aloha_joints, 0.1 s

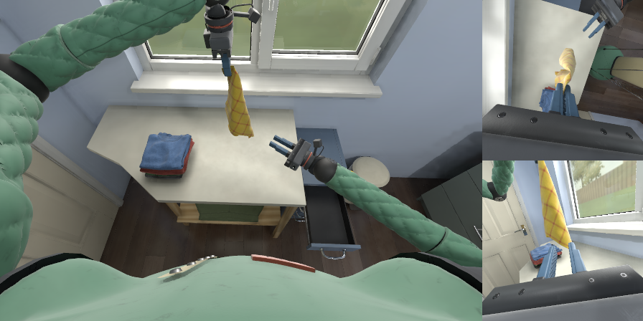R joints 3 49 -38 117 -13 15 52, 605 -128 1020, 54 83 9, 84 -55 -1, 24. L joints 75 34 -69 113 84 -101 -16, 685 37 1260, 0 -9 -100, -100 4 0, 2. Torso joints 893. Base. Head 0 57. Camera 132 -2 1638, 53 0 -85, 0 -100 0
[1.313, 0.591, -1.203, 1.981, 1.473, -1.769, -0.271, 0.02, 0.046, 0.849, -0.658, 2.049, -0.233, 0.268, 0.910, 0.22, 0.893, 0.000, 0.000, 0.000, -0.002, 1.001]

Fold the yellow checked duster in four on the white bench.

[1.313, 0.590, -1.204, 1.980, 1.473, -1.770, -0.272, 0.00, 0.026, 0.809, -0.638, 2.016, -0.236, 0.336, 0.878, 0.22, 0.893, 0.000, 0.000, 0.000, 0.000, 1.000]
